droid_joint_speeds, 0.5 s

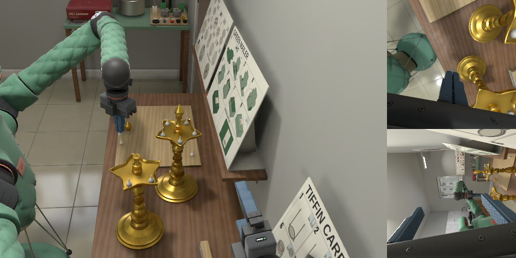R joints 127 79 -97 63 0 98 -160, 625 -751 533, 15 99 7, 17 4 -99, 110. L joints 119 15 -82 111 122 -94 -42, 495 -153 326, 0 1 -100, 63 -78 -1, 1. Torso joints 466. Camera 337 -1176 1087, 31 74 -59, 94 -34 5

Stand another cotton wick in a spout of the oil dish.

[0.00, 0.00, 0.00, 0.00, 0.00, 0.00, 0.00, 0.00, 0.08, -0.40, 0.02, -0.32, 0.03, 0.03, 0.09, 1.00, -0.001]
